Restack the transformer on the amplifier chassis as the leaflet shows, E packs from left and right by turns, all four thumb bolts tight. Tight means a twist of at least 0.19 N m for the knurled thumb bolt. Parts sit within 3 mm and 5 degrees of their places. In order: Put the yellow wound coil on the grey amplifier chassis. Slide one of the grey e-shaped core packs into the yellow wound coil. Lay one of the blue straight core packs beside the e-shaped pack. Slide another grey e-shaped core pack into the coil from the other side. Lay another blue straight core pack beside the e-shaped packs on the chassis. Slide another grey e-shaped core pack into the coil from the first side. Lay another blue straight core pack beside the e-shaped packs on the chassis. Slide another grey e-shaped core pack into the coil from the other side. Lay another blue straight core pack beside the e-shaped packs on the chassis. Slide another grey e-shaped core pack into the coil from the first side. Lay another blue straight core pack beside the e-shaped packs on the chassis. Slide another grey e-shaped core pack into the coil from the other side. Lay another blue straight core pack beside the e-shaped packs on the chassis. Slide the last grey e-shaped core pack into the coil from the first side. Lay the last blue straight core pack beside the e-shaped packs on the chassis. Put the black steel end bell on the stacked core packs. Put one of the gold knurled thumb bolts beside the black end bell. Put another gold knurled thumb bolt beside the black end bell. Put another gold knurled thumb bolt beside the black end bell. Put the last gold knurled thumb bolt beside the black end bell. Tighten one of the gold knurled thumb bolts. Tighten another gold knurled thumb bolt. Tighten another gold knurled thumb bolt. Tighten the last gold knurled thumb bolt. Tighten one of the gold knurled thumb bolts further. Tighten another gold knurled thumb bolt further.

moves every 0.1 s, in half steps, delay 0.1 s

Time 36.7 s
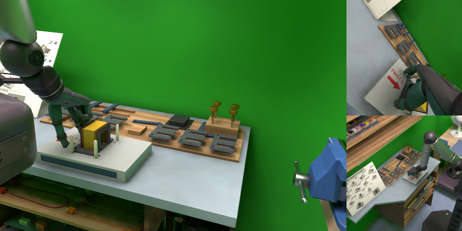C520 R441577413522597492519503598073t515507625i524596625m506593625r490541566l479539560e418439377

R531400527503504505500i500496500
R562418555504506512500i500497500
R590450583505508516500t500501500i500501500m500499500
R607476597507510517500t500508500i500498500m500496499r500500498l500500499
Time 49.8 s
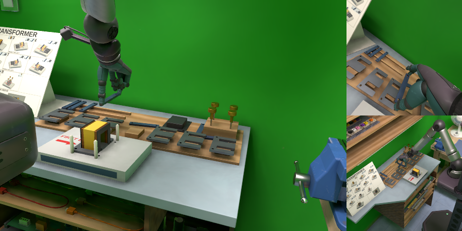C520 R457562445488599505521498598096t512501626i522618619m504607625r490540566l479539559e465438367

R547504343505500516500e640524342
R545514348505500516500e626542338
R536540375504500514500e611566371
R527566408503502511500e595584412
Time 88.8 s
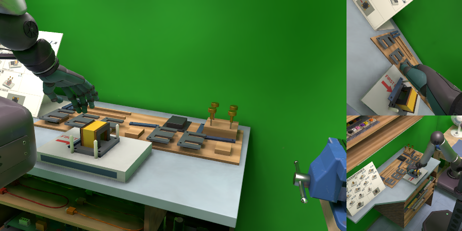C520 R439566414522597494518502598000t551584587i517590628m503583623r485593620l464594602e409432364

Rt476469493i500476497r504469452l506460460
Rt485483493i500495499m501496486l504490474
Rt493494496i500496499m500499496r500500492l504499492
R503496499i500497499r500500497l501500495
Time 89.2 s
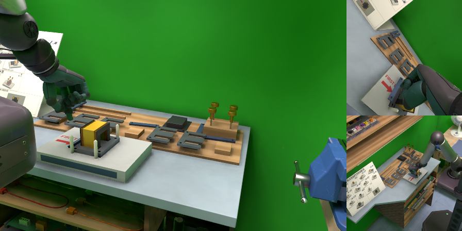C520 R439566414522597494518502598000t524546582i517552626m506544576r490540568l476538564e409432364

R507482498501492498500t498498499i500496499
R514468496502480494500
R528470491504456487500
R539486486505436479500
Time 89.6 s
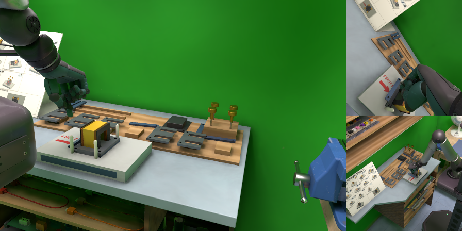C520 R440562414525597496510501599000t521544580i517548624m506544575r490540566l477538560e411430362

R543508485506424477500
R541522486505428479500
R527536488505448485500
R513540492503472492500
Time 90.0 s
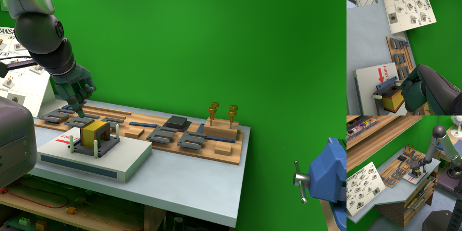C520 R448563413536592512468500595000t521544580i517547624m506544575r490540566l477538560e427429364

R504532495501488498500
hold
hold
Ri500501500
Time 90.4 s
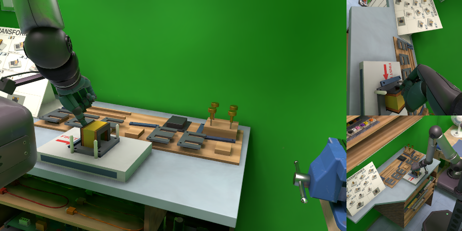C520 R449568413537592516460500591000t521544580i517547624m506544575r490540566l477538560e430433371

hold
Ri500502501
hold
R501500496500498500500
R498506499499478504500
R497516501496458507500
R499528502495450509500
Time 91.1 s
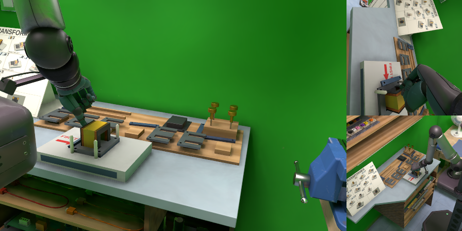C520 R449569413536592517456500590000t521544580i518548625m506544575r490540566l477538560e432434372

R500536500495456509500i499500500
R500538500498472506500
R501536498
R504536499
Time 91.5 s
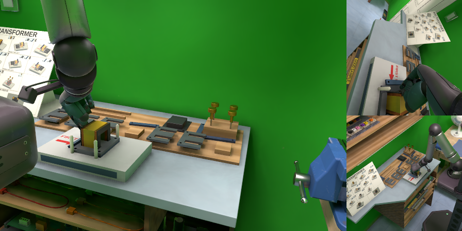C520 R448573413526594523434500575000t520544580i517548624m506544575r490540566l477538560e443437374

Rt502501500
hold
hold
hold
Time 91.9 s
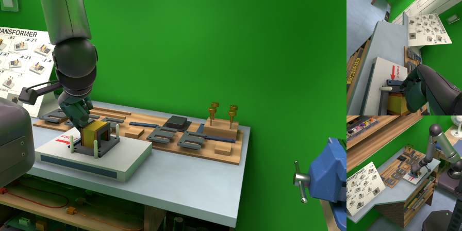C520 R448574413527594523433501574000t518544580i517548625m506544574r490540566l477538560e443438375

Rt504500501
hold
hold
Rt505500501
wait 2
Rt505500500
Rt506500500
hold
R504530499
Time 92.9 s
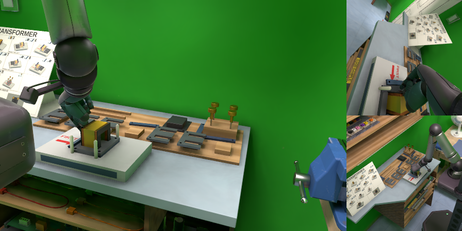C520 R448573413527594523433501574000t520544580i517548625m506544574r490540566l477538560e443437375

R501508498t506500500
R496480499501504503500
R487454500503520505500
R480436502504540508500t501500500
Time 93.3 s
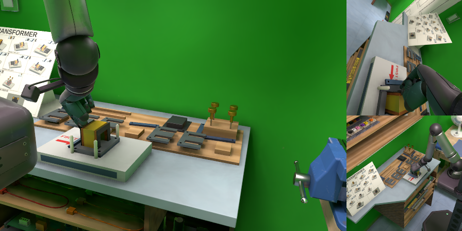C520 R448573414526594521433502574000t524544580i517548625m506544575r490540566l477538560e443436373

R478446503505564510500t497500500
R480470504504580512500e407480481
R483490507504592514500t496500500
R485496508502596513500
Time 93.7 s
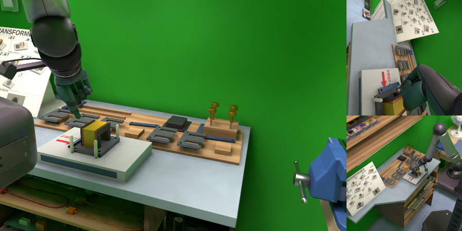C520 R445564414527595514462497592000t523544580i517548625m506544575r490540566l477538560e433429365

R487496506502594513500
R488496504503590511500
R488496504503576509500
R489498503504560508500
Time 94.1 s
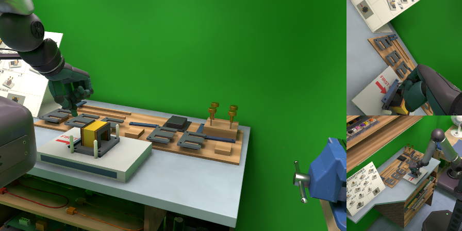C520 R442563415523597500518495598000t521544580i517548625m506544575r490540566l477538560e412430364

R493500502503548505500
R496502499503544503500
R496502501503542503500e300628450
R492498504505540504500e288672433
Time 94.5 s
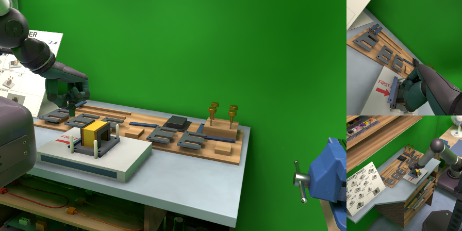C520 R441564415518598494551496586000t521544580i517548625m506544575r490540566l477538560e390438359

R489494507508538503500
R492494504508538501500e379658445
R497498501506538500500
R497502501506544502500
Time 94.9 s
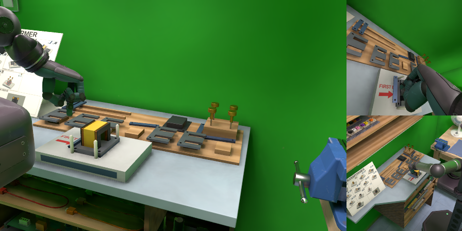C520 R438563417515599494570494571000t521544580i517548625m506544575r490540566l477538560e358467349

R493504502508562503500
R489506503512582502500
R489506503514594503500e484628505
R489506503514596503500e500598525
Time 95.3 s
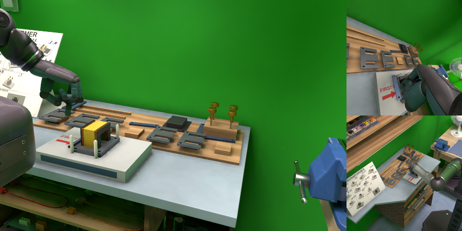C520 R437564417511599494590492542000t521544580i517548625m506544575r490540566l477538560e349490344

R489506503512590502500
R491506501510578501500
R494504500508560503500
R496502499506542502500
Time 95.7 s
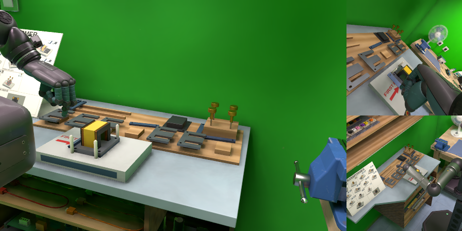C520 R434565418508600497599491488000t521544580i517548625m506544575r490540566l477538560e350504350

hold
hold
hold
hold
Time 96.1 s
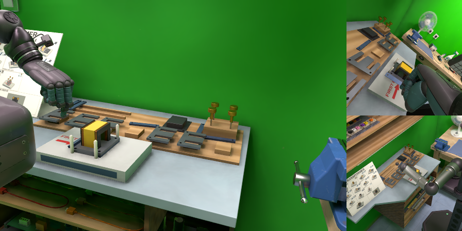C520 R434565418507600498595492469000t521544580i517548625m506544575r490540566l477538560e352504353

Rt500500504i499505501
Rt499497521i498521504
Rt496478540i497536504l501500500
Rt495454539i498547500
Rt496451523i500541496l501501500
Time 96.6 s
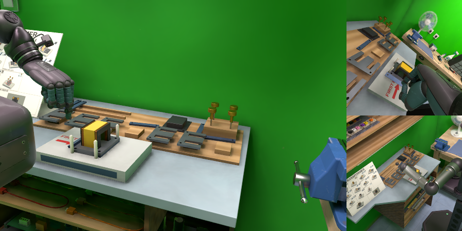C520 R434565418507600498595493470008t519535611i515572629m506544575r490540566l478538560e352504354

Rt498464505i501526495
Rt499482498
hold
R501500498500502500500
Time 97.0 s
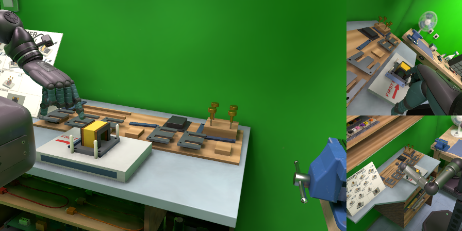C520 R434565418507600498595493470070t515490624i515605624m506544575r490540566l478539560e352504354

hold
R503512499
R503530497501500503500e503520503
R505546497
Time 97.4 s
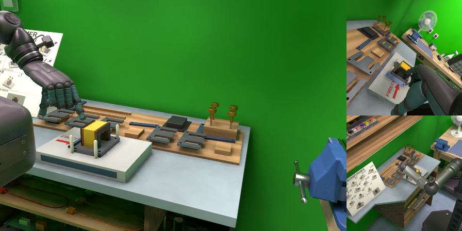C520 R434567418507600498595492469072t515488623i515606624m506544575r490540566l478539560e352505354

R505552497
R503550497
R503544497
R503530497
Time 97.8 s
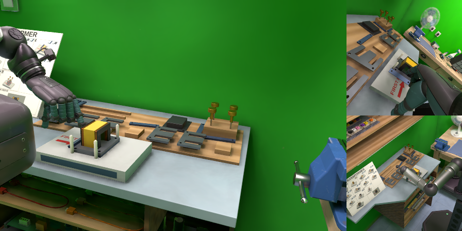C520 R434576418506600498595493469072t515488623i515606624m506544575r490540566l478539560e353509355

hold
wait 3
R501500496
R501502496
hold
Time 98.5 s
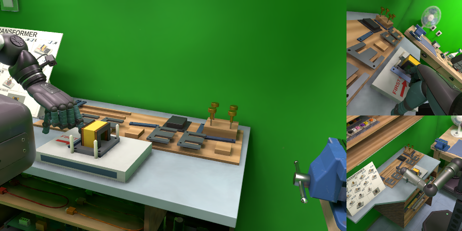C520 R434579418506600498595494469072t515488623i515606624m506544575r490540566l478539560e353511355

R503502499
R503502499
R501504498
hold
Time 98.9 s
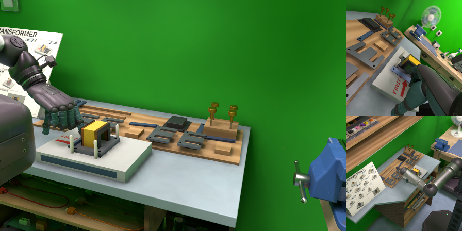C520 R435579418506600498595494469072t515488623i515606624m506544575r490540566l478539560e353511355

R501502498
R501502498
hold
R501502498
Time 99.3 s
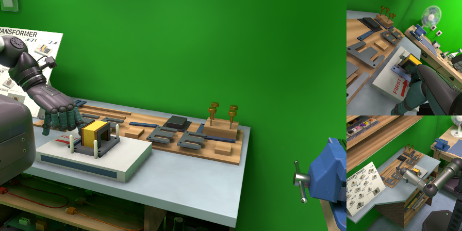C520 R434580418506600498595494469072t515488623i515606624m506544575r490540566l478539560e353511355

R503502499
R503502499
R501502498
R501502498
